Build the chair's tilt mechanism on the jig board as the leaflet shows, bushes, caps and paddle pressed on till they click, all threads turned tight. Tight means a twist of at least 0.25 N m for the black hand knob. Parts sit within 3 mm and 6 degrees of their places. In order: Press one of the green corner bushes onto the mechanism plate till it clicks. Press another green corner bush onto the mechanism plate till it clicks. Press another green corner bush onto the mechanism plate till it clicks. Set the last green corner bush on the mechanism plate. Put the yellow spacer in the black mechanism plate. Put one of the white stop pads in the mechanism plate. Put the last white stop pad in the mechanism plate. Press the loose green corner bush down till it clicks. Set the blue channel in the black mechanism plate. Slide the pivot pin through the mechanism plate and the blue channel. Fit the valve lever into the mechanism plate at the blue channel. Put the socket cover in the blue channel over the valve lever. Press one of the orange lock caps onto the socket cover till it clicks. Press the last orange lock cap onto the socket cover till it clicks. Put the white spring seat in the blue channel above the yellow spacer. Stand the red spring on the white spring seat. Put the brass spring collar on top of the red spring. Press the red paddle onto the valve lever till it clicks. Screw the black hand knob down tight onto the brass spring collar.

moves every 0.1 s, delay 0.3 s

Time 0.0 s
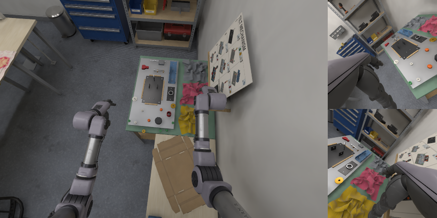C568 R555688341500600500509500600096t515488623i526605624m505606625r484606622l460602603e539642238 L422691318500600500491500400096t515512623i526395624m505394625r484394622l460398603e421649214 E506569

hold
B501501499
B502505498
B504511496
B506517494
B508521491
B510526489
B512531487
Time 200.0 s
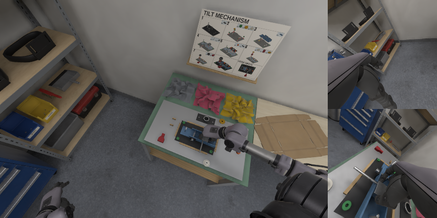C560 R565708319500600504407499537021t514522624i523570625m505545563r488543556l472540551e631623253 L391693242500600500560500420096t515512623i526395624m505394625r484394622l460398603e460651163 E464560

hold
hold
hold
Rt505524494i498476492
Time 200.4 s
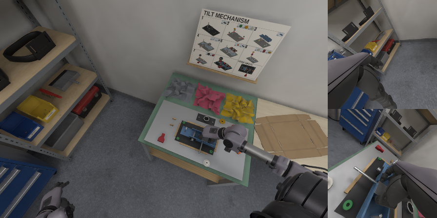C560 R565711319500600504407499537021t514522624i523570625m505545563r488543556l472540551e629625252 L391693242500600500560500420096t515512623i526395624m505394625r484394622l460398603e460651163 E464560

R500500500t502508498i499492498
Rt500499500i500501500
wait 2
Rt501500500i500501500
Rt500498500i500502500
Rt501495500i501506500m500499503r500499503l500499502
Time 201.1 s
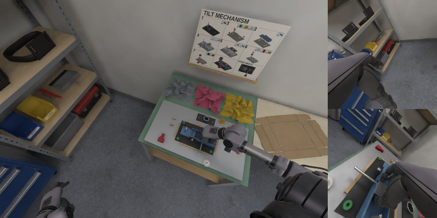C560 R565711319500600504407499537024t514519624i523572626m505545563r488543556l472540551e629625252 L391693242500600500560500420096t515512623i526395624m505394625r484394622l460398603e460651163 E464560

Rm500499507r500499505l500499504
Rt500498500i500502500m500498507r500499505l500499504
Rt500501500m500500506r500499505l500499505
Rm500500505r500499505l500499505
Rr500499504
Rr500499503
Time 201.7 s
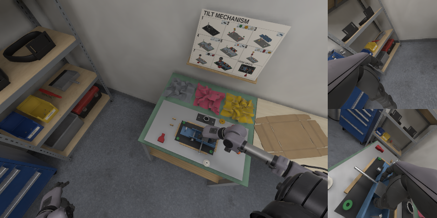C560 R565711319500600504407499537031t515515624i523578626m505543569r488542560l473539554e629625252 L391693242500600500560500420096t515512623i526395624m505394625r484394622l460398603e460651163 E464560

hold
R500499500l500500501
R500491500
R500482500
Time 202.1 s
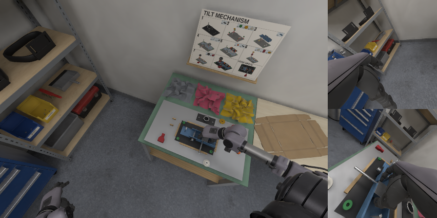C560 R565711319500600504407499537029t515516624i523577626m505543574r489540566l473538559e629625252 L391693242500600500560500420096t515512623i526395624m505394625r484394622l460398603e460651163 E464560

R501477500
R500478500
R499486500
hold
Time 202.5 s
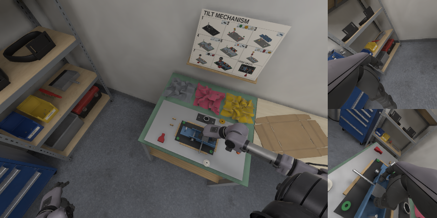C560 R565706319500600504407499537029t515516624i523577626m505543574r489540566l473538560e632622253 L391693242500600500560500420096t515512623i526395624m505394625r484394622l460398603e460651163 E464560

hold
hold
hold
Rt500497501i500504501m500500505
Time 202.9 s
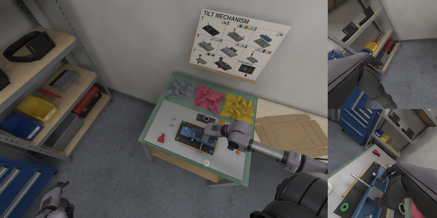C560 R565701319500600504407499537029t515516624i523577626m505543574r489540566l473538560e636615257 L391693242500600500560500420096t515512623i526395624m505394625r484394622l460398603e460651163 E464560

Rt500489502i501514502m500505523
Rt500479500i502523500m500524542
Rt500476498i502522498m500555544
Rt501482497i502515497m500556528
Rm500538508
Rm500517500
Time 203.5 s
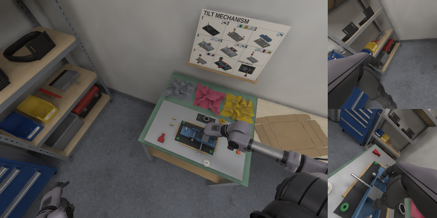C560 R565701319500600504407499537048t515506626i524590627m505548598r489540566l473538560e636615257 L391693242500600500560500420096t515512623i526395624m505394625r484394622l460398603e460651163 E464560

Rt500499500
R501500501500502500500t500501500i500496501m500497500
R502499507500513500500t500505501i499493501m500491500
R503499514500525500500t500508501i499490500m500488500
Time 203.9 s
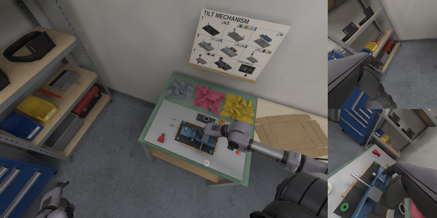C560 R565701319500600504407499537096t515488623i526605625m505603625r489540566l473538560e636615257 L391693242500600500560500420096t515512623i526395624m505394625r484394622l460398603e460651163 E464560

R503500517500530500500t500511501i499490500m500489500
R504501518500532500500t500512501i499490500m500489500
R504502519500533500500i499490500m500489500
R504503519500533500500t499505499i499489500m500489500
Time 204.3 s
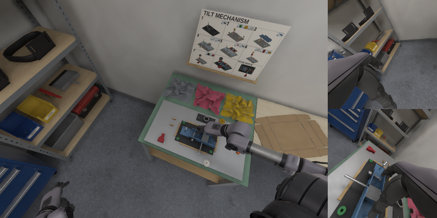C560 R566700322501600503416499554091t515491624i525597626m505597625r489540566l473538560e634618253 L391693242500600500560500420096t515512623i526395624m505394625r484394622l460398603e460651163 E464560

R503503519500534500500t499506499i500496500m500495500
R504503519500533500500t500509500i500496500m500496500
R504503519500533500500t500504500i500497500m500497500
R504502519501533500500t501524497i499485498m500486497r500500498l500500498
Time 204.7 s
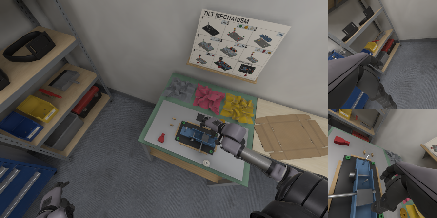C560 R567701330502600501450500587065t515504625i524584625m505583625r489540566l473538560e626629247 L391693242500600500560500420096t515512623i526395624m505394625r484394622l460398603e460651163 E464560

R504502519501533500500t500501500i500498500m500499500r500499500l500499500
R504503519500534500500t500501500r500500501
R504503519500533500500r500500501l500500501
R504503519500533500500
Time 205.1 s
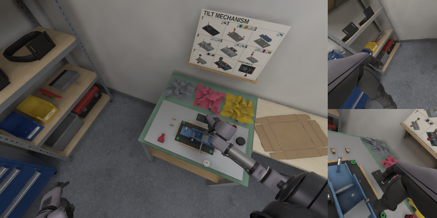C560 R569702338501600500497500600048t515514624i523578625m505576625r489540566l473538559e613639246 L391693242500600500560500420096t515512623i526395624m505394625r484394622l460398603e460651163 E464560

R504503519500533500500t500499500m500501500
R505504519500533499500
R504505519500533499500
R504506518500531500500
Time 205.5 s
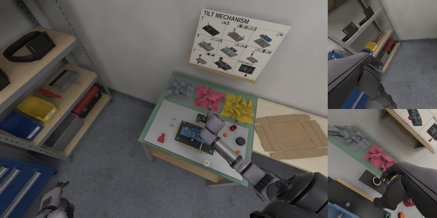C560 R571704346500600500545500590049t515515625i523579625m505578625r489540566l473538560e599646252 L391693242500600500560500420096t515512623i526395624m505394625r484394622l460398603e460651163 E464560

R503510516500528500500
R503513512500522500500
R501509506500513500500
R500503502
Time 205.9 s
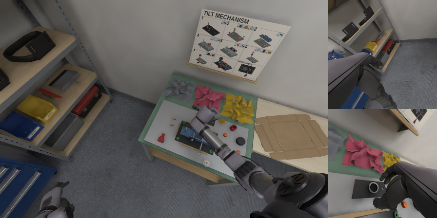C560 R572706355500600500581500558049t515514624i523579625m505579625r489540566l473538560e584649264 L391693242500600500560500420096t515512623i526395624m505394625r484394622l460398603e460651163 E464560

R501501500500500499500
hold
hold
hold
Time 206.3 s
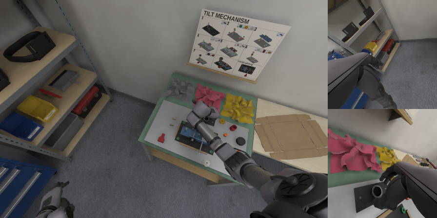C560 R573710358499600500592501540049t515514624i523579625m505579625r489540566l473538560e577648271 L391693242500600500560500420096t515512623i526395624m505394625r484394622l460398603e460651163 E464560

hold
R501508500
R502516501
R501517500
R500513500
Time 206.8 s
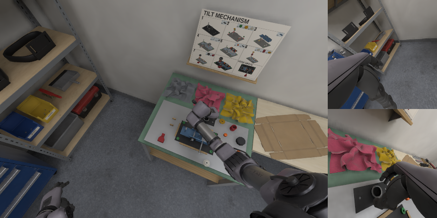C560 R573710358500600500592500540049t515514624i523579625m505579625r489540566l473538560e577648271 L391693242500600500560500420096t515512623i526395624m505394625r484394622l460398603e460651163 E464560

hold
hold
R501500500
hold
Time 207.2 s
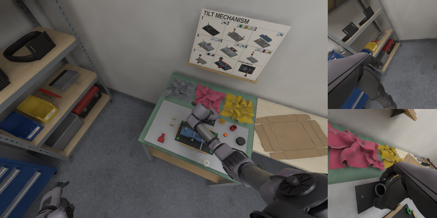C560 R574716358500600500592500540049t515514624i523579625m505579625r489540566l473538560e575648272 L391693242500600500560500420096t515512623i526395624m505394625r484394622l460398603e460651163 E464560

hold
hold
Rt500504500i500496500m500497500
Rt500507500i499493500m500493500
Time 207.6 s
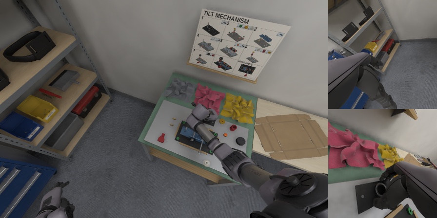C560 R574717358500600500592500540049t515514624i523579625m505579625r489540566l473538560e575648272 L391693242500600500560500420096t515512623i526395624m505394625r484394622l460398603e460651163 E464560

Rt500510500i499490500m500490500
Rt500501500i500499500m500499500
Rt501510498i500495499m500496499r500500499l500500499
Rt502521495i499491498m500492497r500500497l500500497
Rt503534488i499482495m500483494
Rt503532488i499483495r500500497
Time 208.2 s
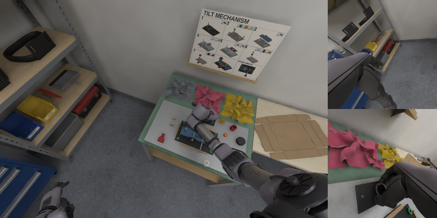C560 R574717358500600500592500540034t515521625i523571626m505571625r489540566l473538560e575648272 L391693242500600500560500420096t515512623i526395624m505394625r484394622l460398603e460651163 E464560

R499494495t503532488i499481495m500483494r500500497l500500498
R497485487l500500498
R495478476r500500497l500500498
R493474464500501500500r500500497l500500498
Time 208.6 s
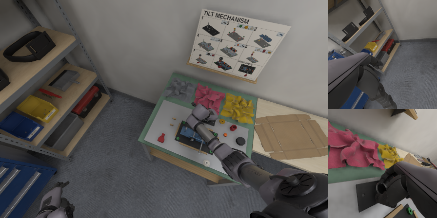C560 R574717358500600500592500540029t515526624i523570625m505570625r489540563l473538557e575648272 L391693242500600500560500420096t515512623i526395624m505394625r484394622l460398603e460651163 E464560

R492475457
R492475455t504530489i499484495m500485495r500501497l500501498
R492477457500501500500t504529490m500486495l500501498
R492479458t504528490i499485495
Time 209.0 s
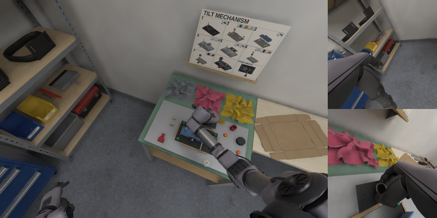C560 R572708348500600500592500540029t514525624i522569625m505570625r489540560l473538554e580650262 L391693242500600500560500420096t515512623i526395624m505394625r484394622l460398603e460651163 E464560

R492487463499501500500t504527491i499486496m500487495r500501499l500501499
R494498472t504526491r500502499l500501499
R497504484t503527491i499485496
Rl500501499
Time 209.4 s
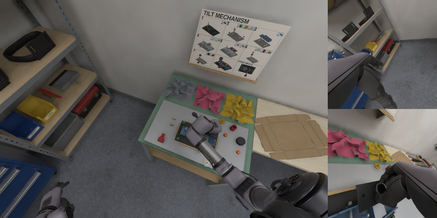C560 R569699329500600501592499539029t515525624i522569625m505570625r488541557l473539552e583652246 L391693242500600500560500420096t515512623i526395624m505394625r484394622l460398603e460651163 E464560

Rt503528490m500486495
hold
R499500500
hold
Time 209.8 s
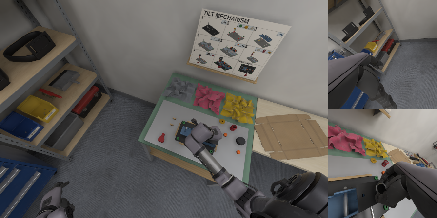C560 R568699321500600500592500538029t515525624i522569625m505570625r488543556l472540551e582652239 L391693242500600500560500420096t515512623i526395624m505394625r484394622l460398603e460651163 E464560

hold
hold
R499503500
R498507499
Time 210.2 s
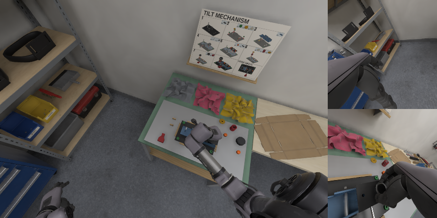C560 R567699321500600500592500538029t515525624i522569625m505570625r488543556l472540551e582652239 L391693242500600500560500420096t515512623i526395624m505394625r484394622l460398603e460651163 E464560

R498506499
R500503500
R501503501
R501504501
R500503500
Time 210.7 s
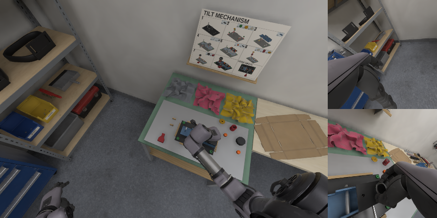C560 R567701320500600500592500538029t515525624i522569625m505570625r488543556l472540551e581652238 L391693242500600500560500420096t515512623i526395624m505394625r484394622l460398603e460651163 E464560

hold
hold
hold
hold
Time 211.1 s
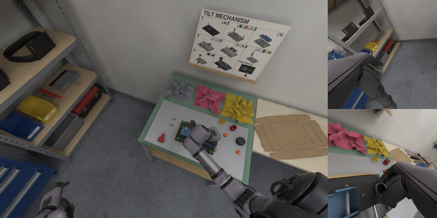C560 R567703321501600500592500538029t515525624i522569625m505569625r488543556l472540551e581652238 L391693242500600500560500420096t515512623i526395624m505394625r484394622l460398603e460651163 E464560

hold
Rt503529490i499484496
hold
Ri499484495
Rm500487496
Rt502527491i499485496
R500497500500500500500
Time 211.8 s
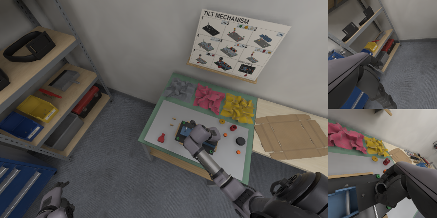C560 R567703321501600500592500538029t516525624i522569625m505569624r488543556l472540551e581652238 L391693242500600500560500420096t515512623i526395624m505394625r484394622l460398603e460651163 E464560

R500495500501500501500
R501495500505500505500
R502498500508499508500
R502502499506499506500
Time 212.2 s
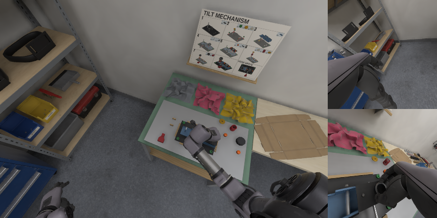C560 R567702321501600499592499538029t515525624i522569625m505570625r488543556l472540551e580652238 L391693242500600500560500420096t515512623i526395624m505394625r484394622l460398603e460651163 E464560

R501504499502500503500t503525492i499486496m500488496
R499502501
hold
hold
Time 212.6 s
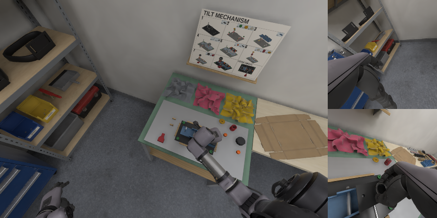C560 R567702321493599507592504539029t515525624i522570625m505570625r488543556l472540551e585651235 L391693242500600500560500420096t515512623i526395624m505394625r484394622l460398603e460651163 E464560

hold
hold
hold
hold
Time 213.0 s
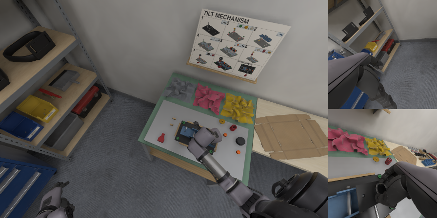C560 R567703321492599507592505539029t515525624i522570625m505570625r488543556l472540551e586651235 L391693242500600500560500420096t515512623i526395624m505394625r484394622l460398603e460651163 E464560

R500504500
R500508500
R500506500
R500502500
Rt504528491i499486496m500488496
hold
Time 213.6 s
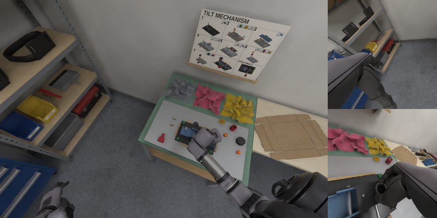C560 R567704321492599507592505539029t515525624i522569625m505570625r488543556l472540551e585651235 L391693242500600500560500420096t515512623i526395624m505394625r484394622l460398603e460651163 E464560

R500501499t503522493i499489497m500491497
Rt501508498i500496499m500497499
Rt499500500i500501500m500500501
Rt500499500m500501501
